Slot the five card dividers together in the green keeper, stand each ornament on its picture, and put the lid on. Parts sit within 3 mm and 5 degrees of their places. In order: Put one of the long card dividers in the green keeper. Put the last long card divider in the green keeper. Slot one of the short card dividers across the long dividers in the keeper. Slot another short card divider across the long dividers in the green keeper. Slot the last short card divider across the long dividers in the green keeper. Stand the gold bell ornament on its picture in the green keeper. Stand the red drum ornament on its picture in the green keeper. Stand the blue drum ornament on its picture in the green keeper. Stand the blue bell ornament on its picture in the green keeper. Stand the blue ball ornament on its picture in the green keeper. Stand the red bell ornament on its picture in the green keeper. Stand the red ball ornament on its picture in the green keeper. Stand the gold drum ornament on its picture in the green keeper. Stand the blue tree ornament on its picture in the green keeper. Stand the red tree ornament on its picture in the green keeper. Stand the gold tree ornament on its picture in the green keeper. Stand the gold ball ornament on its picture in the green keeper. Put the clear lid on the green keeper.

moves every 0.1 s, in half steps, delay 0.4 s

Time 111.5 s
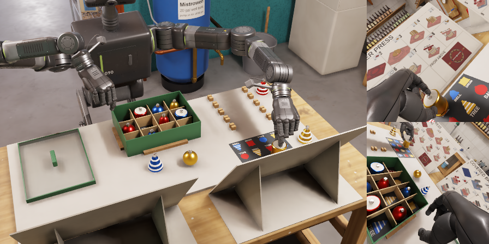C540 R438707525503600498573497432017t515524624i515570626m506543574r490541564l478539558e342672544 L579728504501594466497534594016t515476624i515434626m507456568r490460560l479460555e560700618

R401500482499538502500 L388464513500512500500m500500497r499499498l500499499e500472519
R404504483499536502500e452548524 L382482513500512500500e499476515
R415506484499530502500 L382490513500512500500e497480508
R441512489499520502500 L382500513500514500500t500490498m500499499r500498499l500499499e497486503
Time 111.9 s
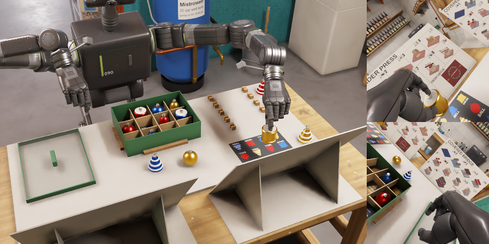C540 R420706521503600497553496415017t515524624i515570626m506543574r490540566l479539560e330676551 L567711505499594466503534594016t515476624i515434626m507456565r490459557l479460552e559692618

R468512494497512501500 L380498513500514500500
R487510500 L381498515500514500500
R495502503500502500500 L384498514500514500500
L382498513499514502500e487480483
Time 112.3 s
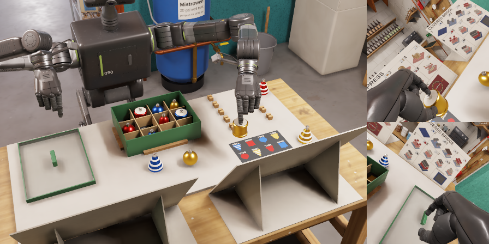C540 R401707518502600496531496405017t515524624i515570626m506543574r490540566l479539560e319686558 L541708507496594467512534593016t515476624i515434626m507456563r490458556l478459551e559687621

R501498503 L380498513501512503500
L382496513500512500500
L379498515500514500500
L382498513500514500500e472476463
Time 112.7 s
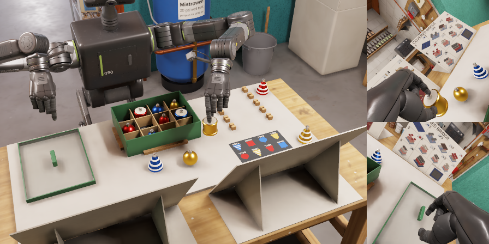C540 R399709517501600496529496404017t515524624i515570626m506543574r490540566l479539560e318687558 L517708510493594467521534592016t515476624i515434626m507455562r490457556l478458551e557684619

L384498514499512502500e465468461
L381498515499510502500
L383500516500510500500
L392502515500510500500
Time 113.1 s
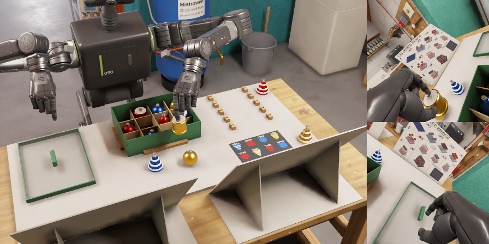C540 R399709517501600496529496404017t515524624i515570626m506543574r490540566l479539560e318687558 L497708512491594468527534590016t515476624i515434626m507455562r490457556l478458551e554680614

L410506512500508500500
L436510508499506502500
L465514505e485498482
L488508504e490496492
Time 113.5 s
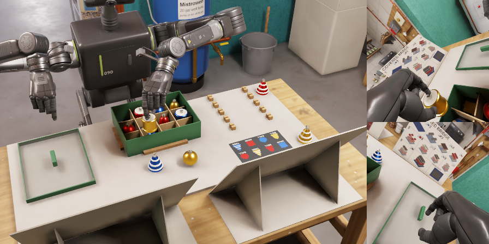C540 R399709517501600496529496404017t515524624i515570626m506543574r490540566l479539560e318687558 L473709514488594469534533588016t515476624i515434626m507455562r490457556l478458551e546674606

hold
hold
L501498503
hold
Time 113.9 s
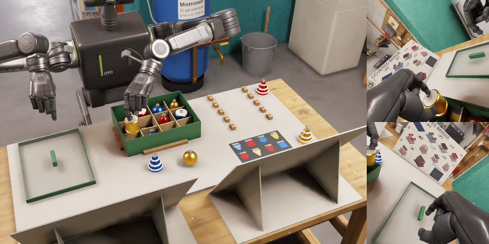C540 R399709517501600496529496404017t515524624i515570626m506543574r490540566l479539560e318687558 L462711515487594469537534587016t515476624i515434626m507455562r490457556l478458551e541673600

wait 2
R503496503 L505500504
hold
L505498504
R503498503
hold
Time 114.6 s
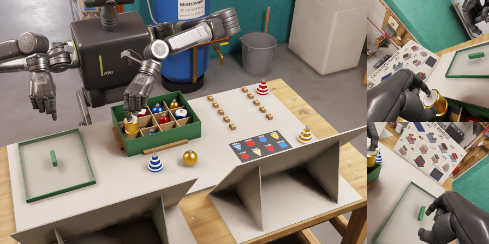C540 R399709517501600496529496404017t515524624i515570626m506543574r490540566l479539560e318687558 L461711515486594469537534587016t515476624i515434626m507455562r490457556l478458551e540672600

hold
L501518503504500501500
L499538502505500504500
L500554500
L502556501501500503500
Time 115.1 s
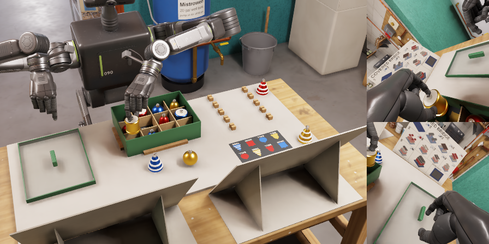C540 R399709517501600496529496404017t515524624i515570626m506543574r490540566l479539560e318687558 L462711516486594469537534587016t515476624i515434626m507455562r490457556l478458551e541673600

L501554503
L501550504
L501538504e501516492
L501528503
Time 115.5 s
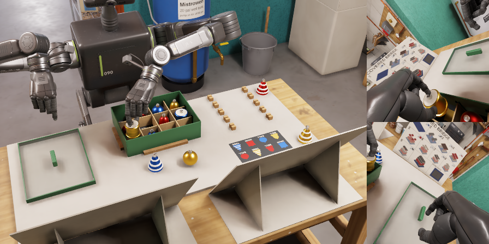C540 R400709517501600496529496404017t515524624i515570626m506543574r490540566l479539560e318687558 L462719515485595471536532588016t515476624i515434626m507455562r490457556l478458551e542678598

L501518503
L501514503
hold
L501502503
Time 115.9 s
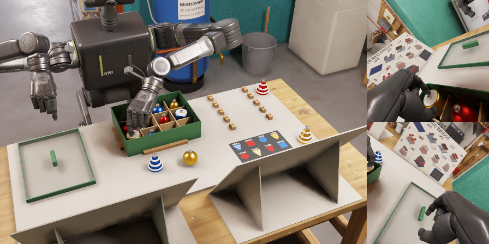C540 R400709517501600496529496404017t515524624i515570626m506543574r490540566l479539560e318687558 L462728516485595472536532588016t515476624i515434626m507455562r490457556l478458551e543682596

hold
hold
R516498497500498500500 Lt501495499i501505499
R535496490500494500500 Lt501500500i500501500
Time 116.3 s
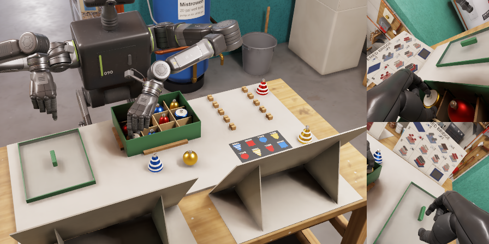C540 R399709517501600496529496404017t515524624i515570626m506543574r490540566l479539560e318687558 L462731516485595471536532587016t515476624i515434626m507455562r490457556l478458551e543683596

R563496483500490500500 L503502503t500501500i500499500
R583496477500486500500 Lt500502500i500499500
R598498471500482500500 Lt499503500i500498500
R606498468498478499500 L501496504t499505500i500498500
R608496466498478499500 L501482504t499508500i500494499m500501504r500502504l500501503
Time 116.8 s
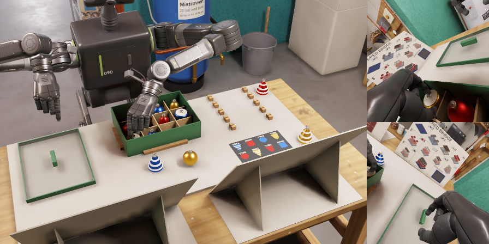C540 R405709515502600496532496405017t515524624i515570626m506543574r490540566l479539560e322684555 L462731516485595471536532587017t515476624i515433626m507455562r490457556l478458551e543683596

R608496466498478499500 L504464506i500496499m500502507
R609496469498476499500e585476461 L520444515500498500500t500507500m500502508r500502507l501502506
R607498468498476499500 L539438530503494499500t500502500m499500506r500500504l500501503
R607496468498476499500 L563450546504488499500t500497500i500501500m499499505r500500504l500500503
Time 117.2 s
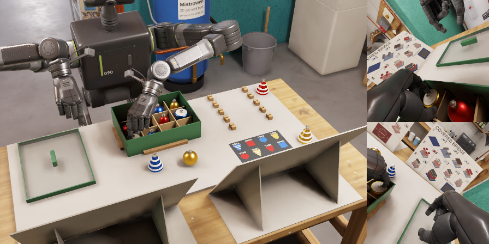C540 R423709509502600497543496410017t515524624i515570626m506543574r490540566l479539560e333678547 L462731516485595472536532588019t515476624i515430626m507455562r490457556l478458551e543683596

R608498466499476497500 L584470559504486499500r500500502l500500502e546490578
R608502466499476497500 L596488566506484500500t500497500r500500502e552500591
R608508466500476500500 L600494567506484500500m500500501r500500502e549508594
R604520467500478500500 L596496567509482499500l501500501
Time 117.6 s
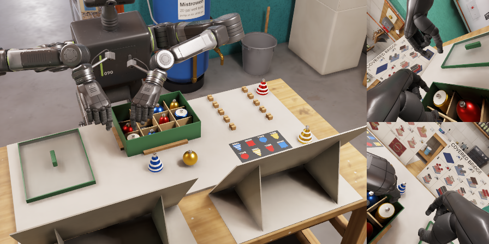C540 R447709502502600497559496419017t515524624i515570626m506543574r490540566l479539560e354673537 L469720520486595472533531589026t515483624i515426625m506457572r490459563l478460556e546677604

R595534468499480497500 L594496567507482498500r500501501
R571554475499482497500 L594498567507482498500
R548564482499484497500 L594498565507482498500l500501501
R523554493498490499500 L592498564509480499500e520530591
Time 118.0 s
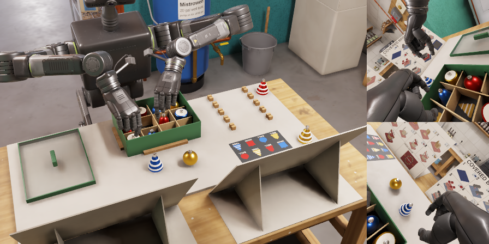C540 R468711495502600498571497430017t515524624i515570626m506543574r490540566l479539560e373675532 L488718533489596475522527594023t515480624i515427625m506457574r490459565l478460558e557678623

R507538498 L592498564509480499500e513530589
R497518501498498499500 L594496565509480499500
L594498565509480499500
L594498565509480499500
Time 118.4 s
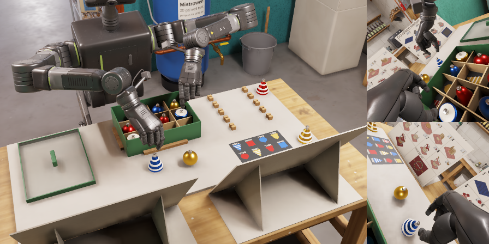C540 R479721491503600498578496437017t515524624i515570626m506543574r490540566l479539560e382680529 L505719544492597477512523597023t515480624i515427625m506457574r490460566l479461559e562684637

R498498499 L593498562509480499500
L595496563509480497500
L594498565508480496500
L594496565507480498500
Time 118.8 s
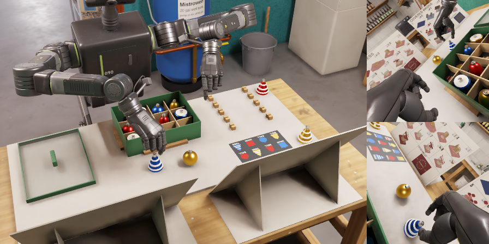C540 R480725491503600497579496438017t515524624i515570626m506543574r490540566l479539560e383683528 L526719559496598483496517598023t515480624i515427625m506457574r490460566l478461560e564694659

L592498564507482498500
L592498564509482499500
L592500564509482499500
L595500563507482498500
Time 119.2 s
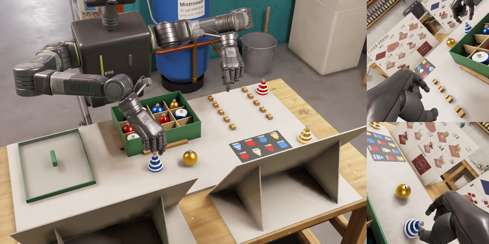C540 R480725491503600497579496438017t515524624i515570626m506543574r490540566l479539560e383683528 L544719570498599487485513598023t515480624i515427625m506457574r490460566l478461560e563702668

L593504562507484498500e485534527
L584512557507486498500e488532523
L572518551505488497500e489528522
L546522532503492499500e489518520
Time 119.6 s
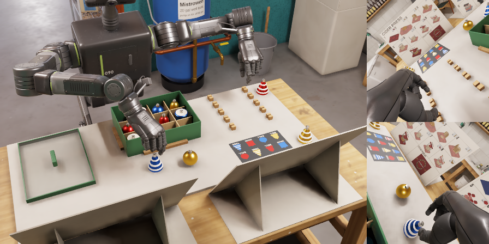C540 R480725491503600497579496438017t515524624i515570626m506543574r490540566l479539560e383683528 L563719583500600492473508596023t515480624i515427625m506457574r490460566l478461560e561710678

Re501496503 L522524518503494499500e493518508
L504514506e497510501
Le499500504
hold
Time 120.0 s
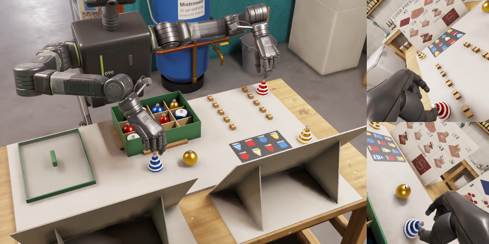C540 R480725491503600497579496438017t515524624i515570626m506543574r490540566l479539560e383684528 L580723594501600495464505593023t515480624i515427625m506457574r490460566l478461560e558717684

hold
hold
hold
hold
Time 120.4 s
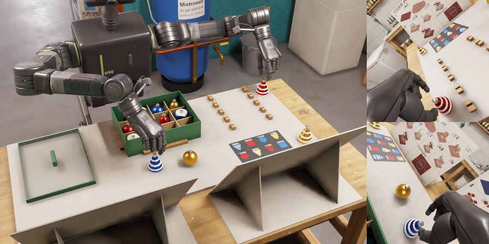C540 R480725491503600497579496438017t515524624i515570626m506543574r490540566l479539560e383683528 L581725595502600496462504593023t515480624i515427625m506457574r490460566l478461560e557718684

R496498501 L494496500
R494498500
L494496498
hold
hold
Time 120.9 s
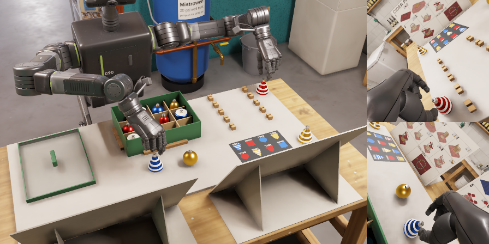C540 R480725491503600497579496438017t515524624i515570626m506543574r490540566l479539560e383683528 L581725595502600496462504593023t515480624i515427625m506457574r490460566l478461560e557717685

hold
R497510501t500503500i500495500
R497520501t500504500i500494500
R497524501503500499500t500504500i500494499 L497496501
R498518499t500504500i501493499
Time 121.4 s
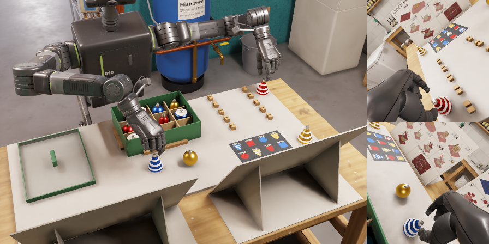C540 R480725491503600497579496438017t515524624i515570626m506543574r490540566l479539560e382683528 L580725594502600496462504593023t515480624i515427625m506457574r490460566l478461560e557717684

R497510501t500504500
R497504501i500496500
Rt500503500i500497500
Rt500504500i500497500
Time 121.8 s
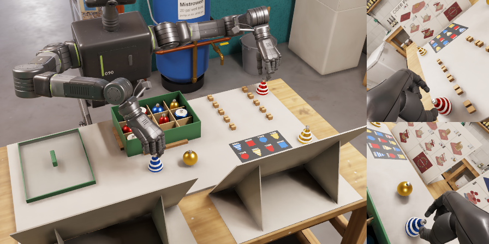C540 R480728491504600498579496438010t515528624i515564625m506543574r490540566l479539560e382685527 L580725594502600496462504593023t515480624i515427625m506457574r490460566l478461560e557717684

Ri500496500
Rt499504500
Rt500502499i500499499
R497496501t500506498i501495498m500500498r500500498l500500498
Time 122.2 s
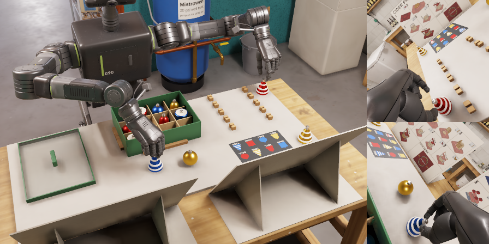C540 R480730491504600498579496438004t515532624i516559625m506543574r490540566l479539560e382686527 L580725594502600496462504593023t515480624i515427625m506457574r490460566l478461560e557717684

R497480501t501508497i501493497m501500497r500500497
R497460503500498500500r500500497l501500497
R491428514498496499500i501493498m500500497r500500497
R482412528500492500500m500500497r500500497l501500498
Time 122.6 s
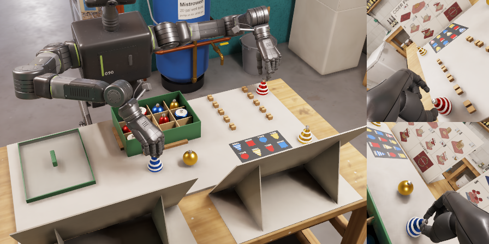C540 R480730491504600498579496438001t515534624i516557625m506543574r490540566l479539559e382686527 L580725594502600496462504593023t515480624i515427625m506457574r490460566l478461560e557717684

R467408550500490500500m500500497r500500497l500500498e471452518
R455422573500486500500
R444444593500486500500m500500497r500500497l500500498
R439468602500486500500
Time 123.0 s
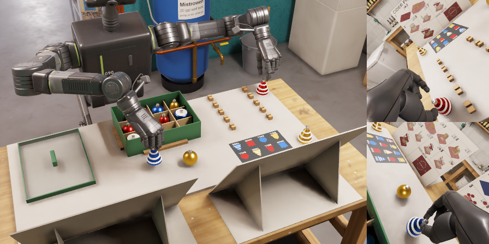C540 R479721492504600498580496440001t515535624i516557625m506544571r490540562l479539556e382683528 L580725594502600496462504593023t515480624i515427625m506457574r490460566l478461560e557717684

R436486605502486501500m500500497r500501497l500501498
R434494609502486501500
R434500609502486501500m500500497l500501498e431492524
R437500608500486500500r499501499
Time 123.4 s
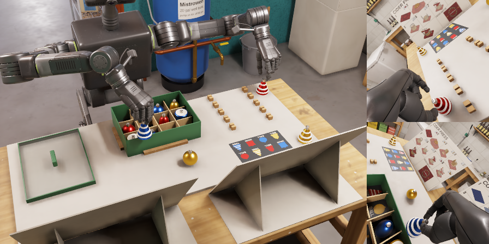C540 R471707507504600498585495447001t515535624i516557625m507544567r490540559l479540554e373675532 L580725595502600496462504593023t515480624i515427625m506457574r490460566l478461560e557717685

R442504599502488501500
R448506586502490501500m500501499r499502499l500501499
R463512560
R478514535502496501500
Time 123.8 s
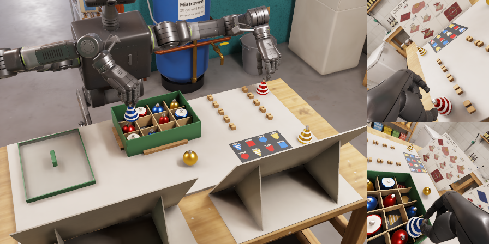C540 R458706528504600498589495455001t515535624i516557625m507544564r490541557l479541552e358674535 L580725594502600496462504593023t515480624i515427625m506457574r490460566l478461560e557717685

R491510514
hold
hold
hold
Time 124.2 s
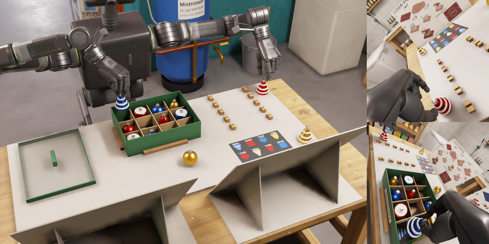C540 R449708543504600498592495460001t515535624i516557625m507545563r490543556l478542551e348675539 L580724595502600496462504593023t515480624i515427625m506457574r490460566l478461560e557717684

hold
hold
R498500499
hold
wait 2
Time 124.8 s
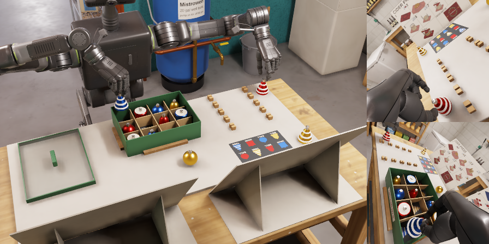C540 R449709544504600499592496461001t515535624i516557625m507545563r490543556l478542551e348675539 L580725594502600496462504593023t515480624i515427625m506457574r490460566l478461560e557717684

R496518501499500497500
R495540503497500497500
R495556503e493518496
R497558501499500497500e497518495
R498554499e496518494
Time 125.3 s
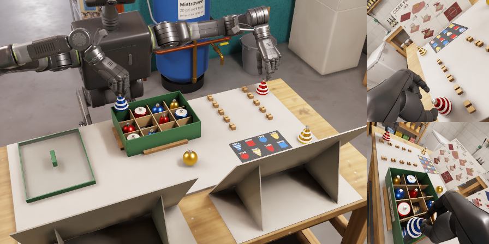C540 R449709544504600499592496461001t515535624i516557625m507545563r490543556l478542551e348675539 L580725594502600496462504593023t515480624i515427625m506457574r490460566l478461560e557717684

R497550501
R497538501
R497528501
R497518501
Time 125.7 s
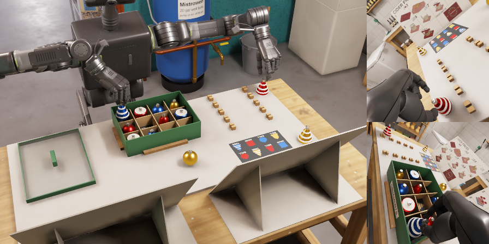C540 R449721544506600498592494461001t515535624i516557625m507545563r490543556l478542551e346680538 L580725594502600496462504593023t515480624i515427625m506457574r490460566l478461560e557717684

R497512501
R498506499
hold
hold
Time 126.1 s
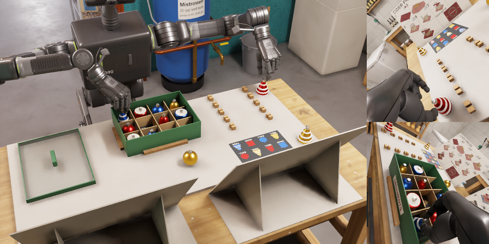C540 R449727544506600498592494461001t515535624i516557625m507545563r490543556l478542551e346682537 L580725594502600496462504593023t515480624i515427625m506457574r490460566l478461560e557717685

hold
R497500501t501503500i501496499 L497508501t500496500i500505500
Rt500499500i500499500 L499518502e496514507
R497502501i500501500 L499524502t500496500i500505500e494518506
Rt500499500i500502500 L500518500t500496500i500505500
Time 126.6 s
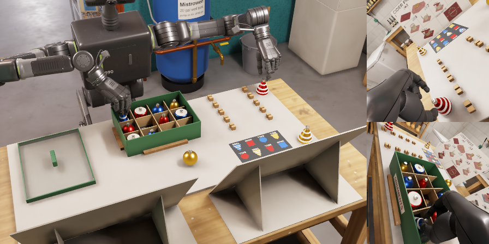C540 R449729544506600498592493461001t515535624i516557625m507545563r490543556l478542551e346683536 L580725595502600496462504593023t515480624i515427625m506457574r490460566l478461560e557717685

R498496499t500498500i500503500 L498506499i500505500
R497494501t500497500i499503500 L496506501t500496500i500505500
R497480501t500492500i499509500m500499504r500499504l500499503 Lt500496500i500505500
R498462499500502500500 Lt500496500i500505500
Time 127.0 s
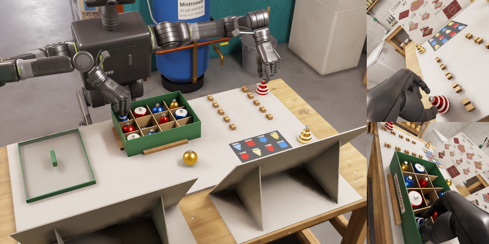C540 R449729544506600498592493461003t515533624i516558625m507545563r490543556l478542551e346682536 L581728595502600496462505593016t515475624i515432625m506457574r490460566l478461560e556719685

R491438497500512500500i500507500m500498505r500498507l501498506 Lt500496500i501505500
R482418492500522500500i500503500m500500506 Lt500496500i501505500
R461416483500530500500r500501503l500500503 Lt500496500i501505500
R442426472500536500500m500500502r500500502l500500502 Lt500496500i500505500
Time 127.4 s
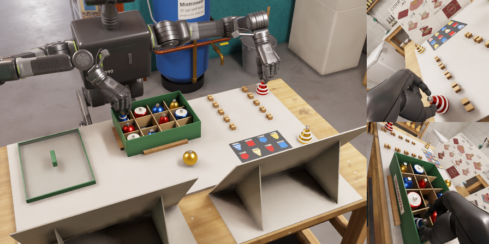C540 R449727544506600498592494461011t515528624i515565625m507544565r490542558l478541552e346682537 L580729594502600496462504593009t515471624i515437626m506457574r490460566l478461560e556719686

R426446463502538501500m499500502r500500502e451488539 Lt499500500i500501500
R423464460502538501500m499500502r500499502 L497494501t500496499i501505498l500500499
R421480459501538503500l501500501 L497480501500502500500t501492497i502509496m500500497r500500497l501500497
R421488459499538502500m500500502 L496460499500504500500t501491497
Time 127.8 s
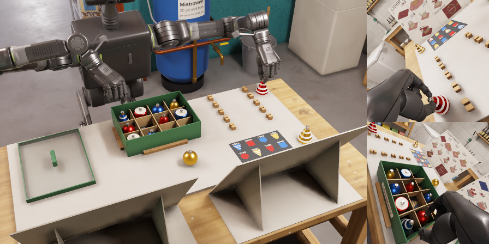C540 R443711540505600497583494444016t515525624i515569625m507543571r490541564l478540558e342676541 L580729595502600496462504593002t515467625i516443626m506457574r490460566l478461560e556719686

R417494458499538502500 L488432492500510500500t501491497i501508497m500500497r500500497l501499497
R415498457499538502500 L477412482500516500500m500500497r500500497l501499497
R414500455499540502500e456522530 L454408462500520500500m500500497
R414502455500538500500 L434422444500522500500m500500497r500500497l500500498
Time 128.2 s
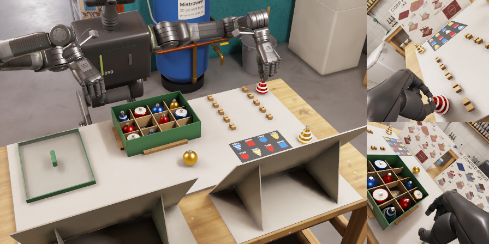C540 R428706532504600497566495425017t515525624i515570625m506543573r490540566l479539559e332678548 L580726595501600496464504593001t515466624i517444625m506456572r490460564l479461557e557719684

R416504455502536501500 L418444431500526500500
R423508460501530503500 L411466426500526500500m500500497r500499497l500500498
R446512472499520502500 L408484423500528500500
R469514486499510502500 L406494420500528500500
